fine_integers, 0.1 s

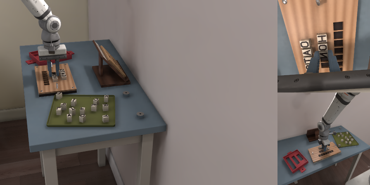R 462 179 895, 0 0 -100, -100 0 0, 19. Base. Camera 368 -1226 1596, 28 82 -49, 95 -30 5
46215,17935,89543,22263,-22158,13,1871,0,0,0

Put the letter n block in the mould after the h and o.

46224,17935,89527,22263,-22158,12,3371,-2,0,0
